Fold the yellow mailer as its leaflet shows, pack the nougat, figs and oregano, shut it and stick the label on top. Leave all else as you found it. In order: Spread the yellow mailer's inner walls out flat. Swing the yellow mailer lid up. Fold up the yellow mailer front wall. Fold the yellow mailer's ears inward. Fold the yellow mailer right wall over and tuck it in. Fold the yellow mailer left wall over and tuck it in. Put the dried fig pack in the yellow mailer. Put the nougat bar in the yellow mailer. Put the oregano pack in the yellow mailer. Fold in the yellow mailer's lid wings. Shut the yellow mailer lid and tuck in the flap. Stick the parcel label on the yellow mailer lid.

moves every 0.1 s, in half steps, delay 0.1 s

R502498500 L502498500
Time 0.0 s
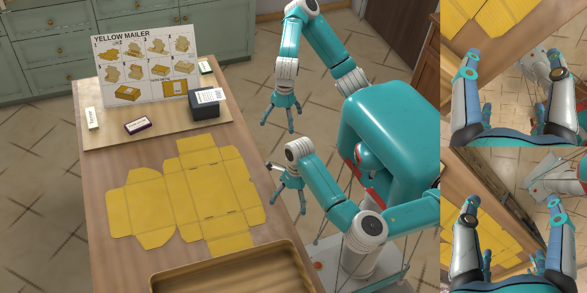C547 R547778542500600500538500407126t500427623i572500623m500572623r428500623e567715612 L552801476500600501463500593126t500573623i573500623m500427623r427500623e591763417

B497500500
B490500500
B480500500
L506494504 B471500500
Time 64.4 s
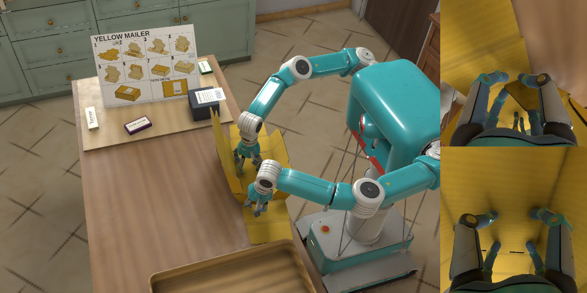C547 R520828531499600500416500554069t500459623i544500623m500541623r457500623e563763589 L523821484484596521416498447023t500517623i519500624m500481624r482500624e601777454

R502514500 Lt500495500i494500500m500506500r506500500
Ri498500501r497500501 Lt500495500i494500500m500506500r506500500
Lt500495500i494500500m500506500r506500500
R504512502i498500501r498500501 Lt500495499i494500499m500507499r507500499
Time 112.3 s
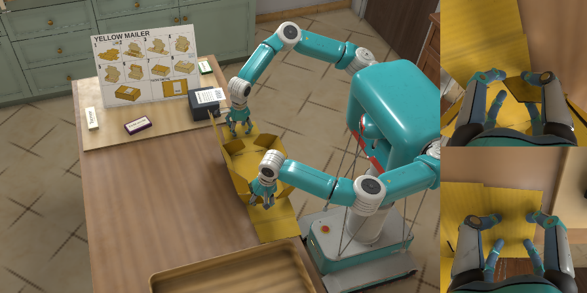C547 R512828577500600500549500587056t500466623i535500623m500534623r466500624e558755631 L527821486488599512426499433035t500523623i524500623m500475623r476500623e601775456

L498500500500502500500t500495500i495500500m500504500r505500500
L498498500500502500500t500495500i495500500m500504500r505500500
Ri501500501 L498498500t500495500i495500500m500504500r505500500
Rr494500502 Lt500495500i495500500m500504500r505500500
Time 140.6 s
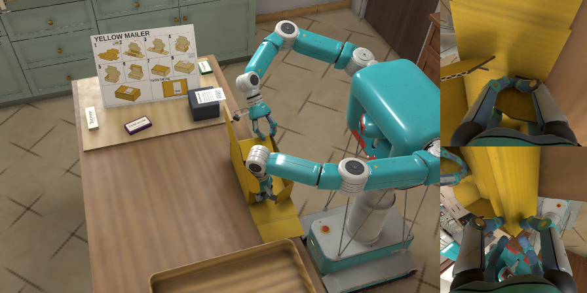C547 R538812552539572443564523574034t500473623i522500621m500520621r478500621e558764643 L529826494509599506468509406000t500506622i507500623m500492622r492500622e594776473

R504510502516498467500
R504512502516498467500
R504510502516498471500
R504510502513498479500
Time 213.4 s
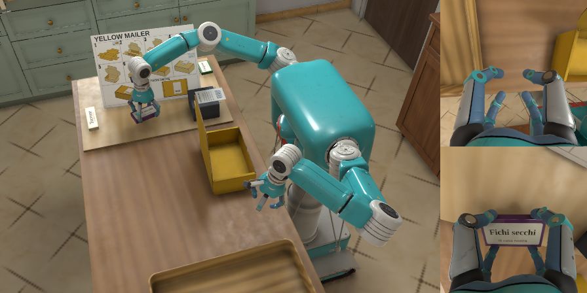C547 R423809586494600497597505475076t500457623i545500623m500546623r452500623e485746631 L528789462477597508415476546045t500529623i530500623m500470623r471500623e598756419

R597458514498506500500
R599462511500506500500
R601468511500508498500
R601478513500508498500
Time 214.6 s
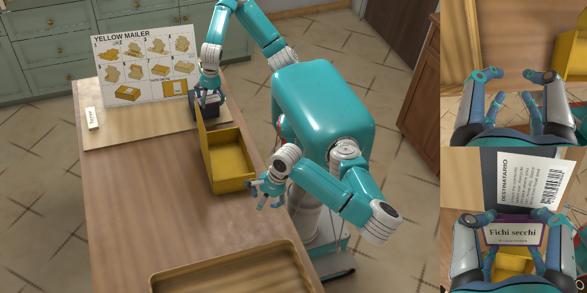C547 R486799586493600498590506456076t500457623i545500623m500546623r452500623e508725655 L528789463477597507415476546045t500529623i530500623m500470623r471500623e598755419

R563500416500512498500
R546502413500510500500
R526504404500506500500
R517506399498504498500e493488394
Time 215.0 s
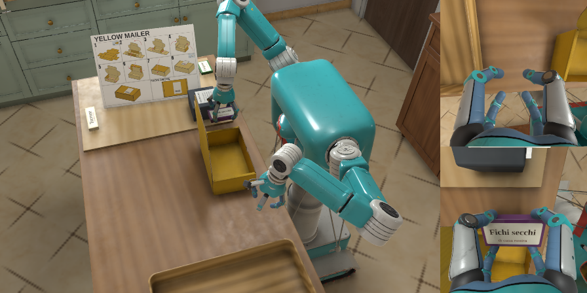C547 R497800566493600499586506450076t500457623i545500623m500546623r452500623e506719634 L528789462477597507415476546045t500529623i530500623m500470623r471500623e598755419

R515506399498504500500
R515502399498504502500
R515504401500504500500
R510502435
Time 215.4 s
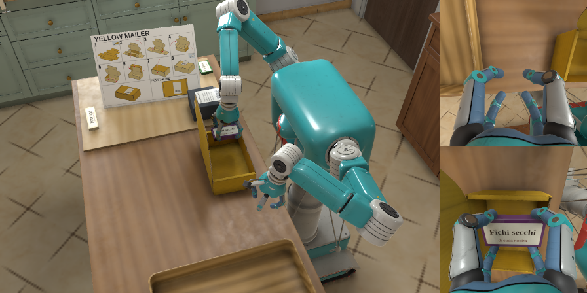C547 R500802543493600499585505447076t500457623i545500623m500546623r452500623e506719611 L528789462477597507415476546045t500529623i530500623m500470623r471500623e598755419

R505500478
R502496500
hold
R500498500498500500500
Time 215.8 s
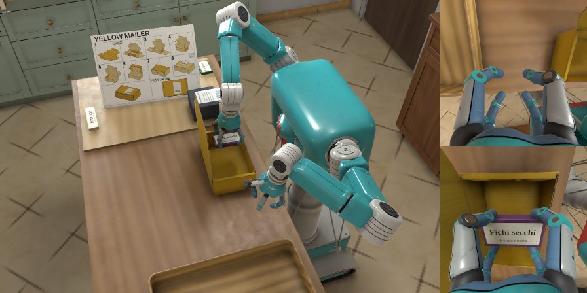C547 R501803540493600499585505447076t500457623i545500623m500546623r452500623e506720608 L528789462477597508415476546045t500529623i530500623m500470623r471500623e598755419

R496522500
R492552503
R490568501500500498500
R490570499
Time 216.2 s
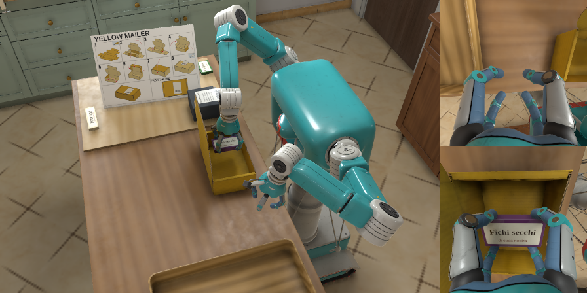C547 R499813540494600498585504447076t500457623i545500623m500546623r452500623e503723605 L528789462477597508415476546045t500529623i530500623m500470623r471500623e598755419

R492560501
R496546500502500500500
R500536500
R502530500
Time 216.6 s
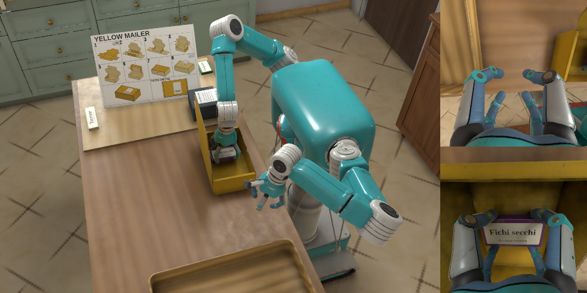C547 R498825540495600499585504447076t500457623i545500623m500546623r452500623e500728600 L528789462477597508415476546045t500529623i530500623m500470623r471500623e598755419

R500518502
hold
R502500500
hold
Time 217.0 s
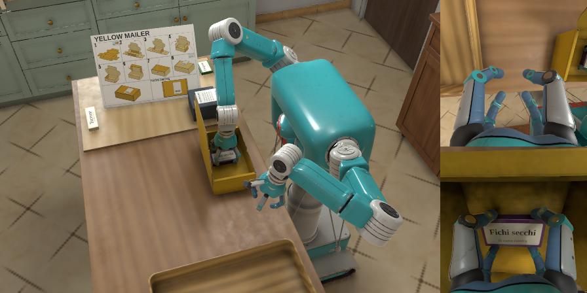C547 R498827540495600499585504447076t500457623i545500623m500546623r452500623e500730599 L528789462477597508415476546045t500529623i530500623m500470623r471500623e598755419

Rt500509499i486500498m500486499r514500499
Rt500504500i494500500m500494500r506500500
Rt500499500i501500500m500501500r499500500
Rt500498500i502500500m500502500r498500500
Rt500497500i503500500m500503500r497500500
Rt500496500i504500500m500504500r496500500
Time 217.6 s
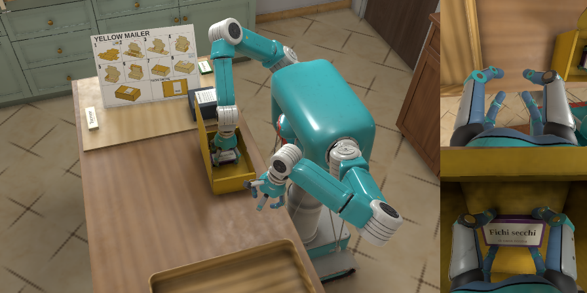C547 R498828540495600499585504447082t500454623i547500623m500549623r450500623e500730599 L528789462477597508415476546045t500529623i530500623m500470623r471500623e598755419

Rt500492500i506500500m500506500r494500500
Rt500494500m500504500r496500500
Ri503500500m500501500r500500499
Rr502500500
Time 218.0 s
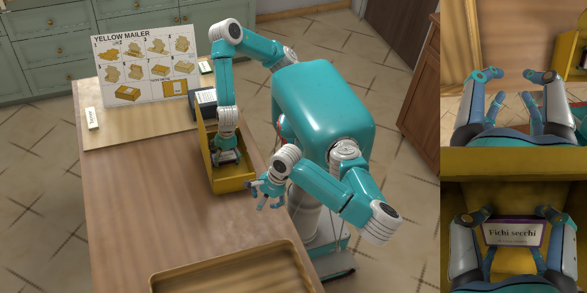C547 R498828540494600499585504447093t500447623i553500623m500553623r446500623e500730599 L528789462477597508415476546045t500529623i530500623m500470623r471500623e598755419

hold
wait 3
R500496500
hold
R502494502
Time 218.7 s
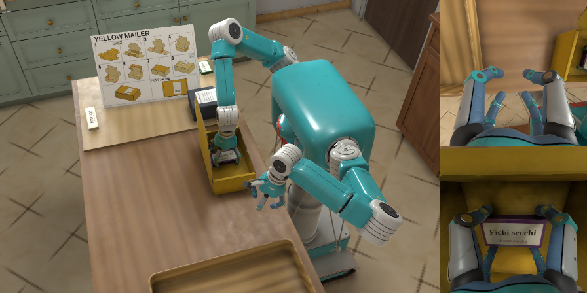C547 R498827540494600499585504447093t500447623i553500623m500553623r447500623e500730599 L528789462477597508415476546045t500529623i530500623m500470623r471500623e598755419

R502478502
R502454500
R504432500
R506420502
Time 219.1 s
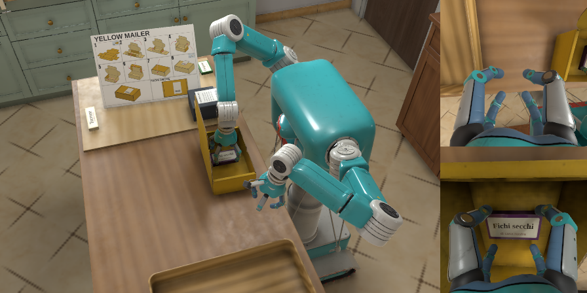C547 R498819540494600499585504447093t500447623i553500623m500553623r447500623e502726603 L528789462477597508415476546045t500529623i530500623m500470623r471500623e598755419

R509414507
R511414513
R503438544498498500500
R493470581498496502500
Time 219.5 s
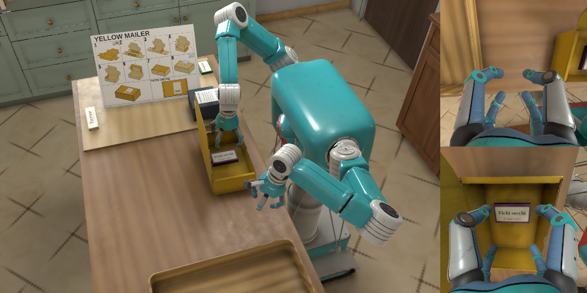C547 R499802545494600498585504448093t500447623i553500623m500553623r447500623e505720613 L528789462477597508415476546045t500529623i530500623m500470623r471500623e598755419

R487486603500496502500
R487488603500496502500
R485490599500494502500
R481490600500488504500e515512605
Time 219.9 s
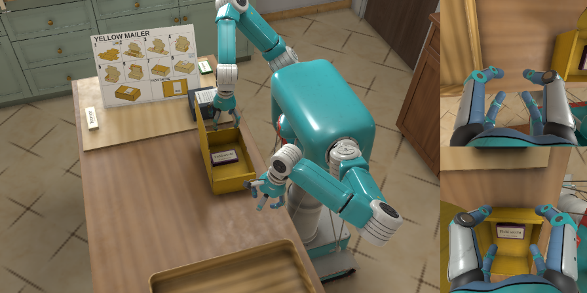C547 R496800564492600497586505450093t500447623i553500623m500553623r447500623e506718631 L528789462477597508415476546045t500529623i530500623m500470623r471500623e598755419

R464490595498474504500e513526603
R445492584498460504500
R435494580498454504500
R433492577498450506500
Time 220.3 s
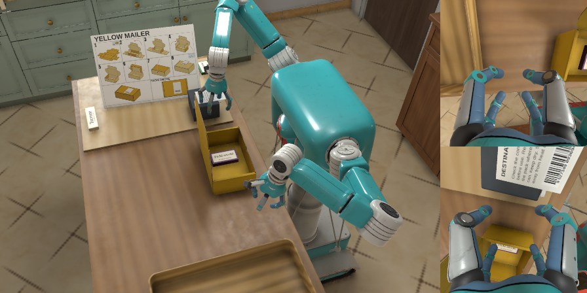C547 R484798587490599493597508475093t500447623i553500623m500553623r447500623e508728659 L528789462477597508415476546045t500529623i530500623m500470623r471500623e598755419

R427494555503440514500
R420498527508430524500
R412500508514422529500e486512497
R410500502516418533500e483508487
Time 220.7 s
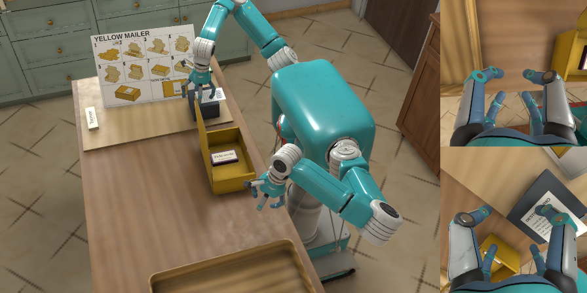C547 R468797594482598490596520519093t500447623i553500623m500553623r447500623e507734666 L528789462477597508415476546045t500529623i530500623m500470623r471500623e598755419

R410500500520418533500e479510487
R410500500524420532500e477514485
R408502500522432533500e479514485
R406504500518448533500
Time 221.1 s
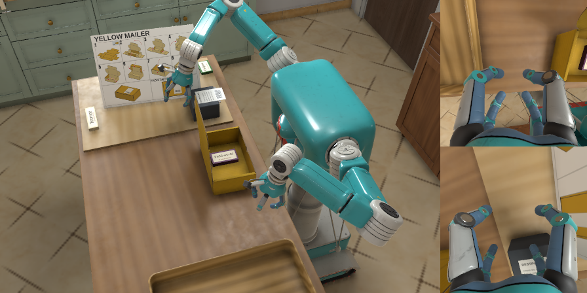C547 R445798594462592489555532577093t500447623i553500623m500553623r447500623e502737662 L528789462477597508415476546045t500529623i530500623m500470623r471500623e598756419

R404504500510472533500
R402504499500494532500
R400504499494504530500
R400504499492504531500e474516476
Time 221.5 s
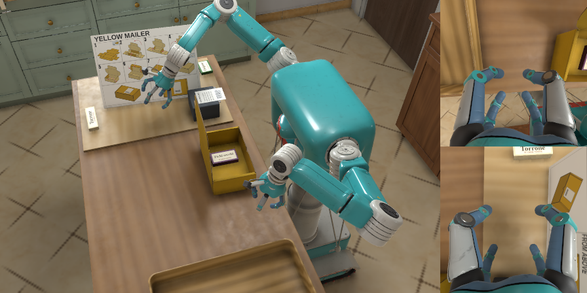C547 R422800594443581487538540583093t500447623i553500623m500553623r447500623e496741658 L528789462477597508415476546045t500529623i530500623m500470623r471500623e598756419

R400504499492504533500e474518472
R400504499490506533500e470526470
R400506499490506531500e468534468
R400506499492504531500e465538462
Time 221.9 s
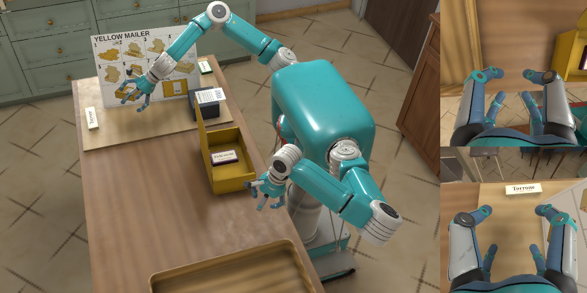C547 R399801593426565484530553579093t500447623i553500623m500553623r447500623e489747651 L528789462477597508415476546045t500529623i530500623m500470623r471500623e598756419

R406508496492502529500
R413508492494502524500
R415510492494500524500
R417510489494500524500
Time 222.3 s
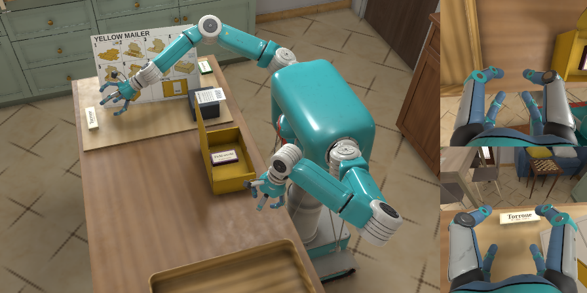C547 R378803591414549482519561577093t500447623i553500623m500553623r447500623e482758642 L528789462477597508415476546045t500529623i530500623m500470623r471500623e598755419

R419512491493502522500
R421510491493500522500
R443506492495500516500
R478500495
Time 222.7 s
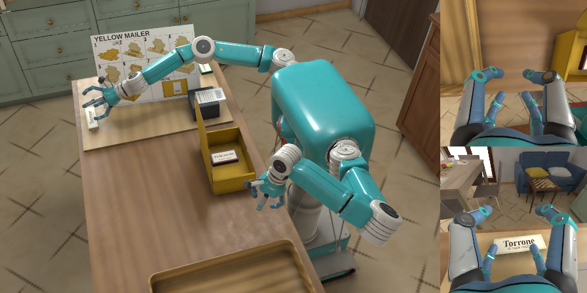C547 R362806589408535481510566574093t500447623i553500623m500553623r447500623e477772629 L527789462477597508415476546045t500529623i530500623m500470623r471500623e598756419

hold
hold
R498500500
R492514501500496500500
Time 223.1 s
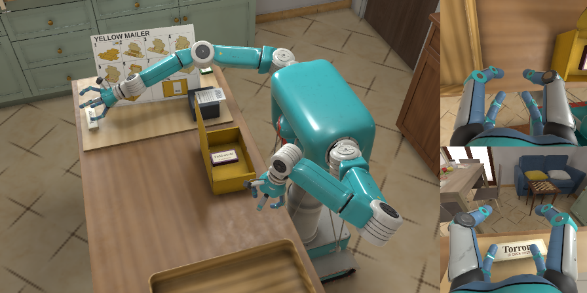C547 R362806589408534481509567574093t500447623i553500623m500553623r447500623e476773627 L528789462477597508415476546045t500529623i530500623m500470623r471500623e598755419

R486524501500492500500
R486524497500492500500
R490520497
R496518500500498500500
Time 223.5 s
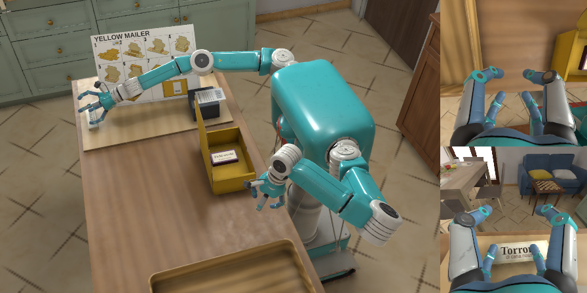C547 R359812589409534476506567574093t500447623i553500623m500553623r447500623e476781622 L528789462477597508415476546045t500529623i530500623m500470623r471500623e598756419

R500516502
hold
R502504500
Rm500501500
Rr498500500
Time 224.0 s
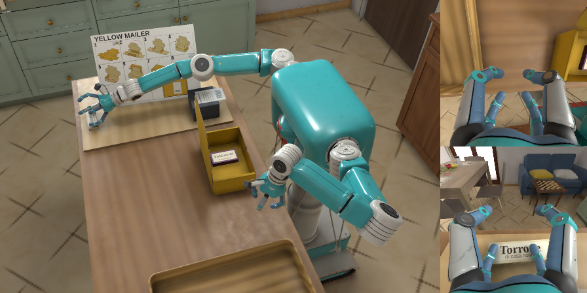C547 R359814589409534476505567574092t500447623i553500623m500552623r449500623e476783621 L528789462477597508415476546045t500529623i530500623m500470623r471500623e598755419

R502502498t500501500i499500500m500499500r501500500
R505502490t500505500i493500500m500493500r507500500e502488494
R511502485t500511499i485500499m500485499r515500499e502470494
R515502483t500501500i499500500m500502500r498500500e500472502
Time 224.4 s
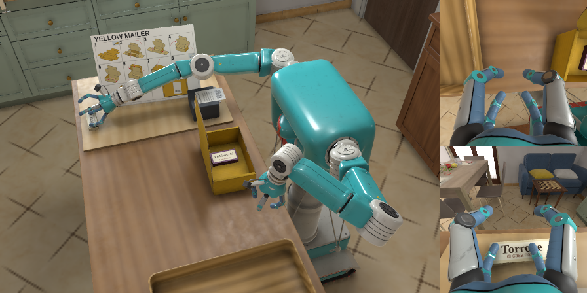C547 R359814587409534476505567574085t500450623i549500623m500548623r453500623e476782621 L528789462477597508415476546045t500529623i530500623m500470623r471500623e598755419

R517498483500500498500i504500500
R524494476r490500500
R536498472502500496500m500506500
R553498484501500490500m500505500r498500500
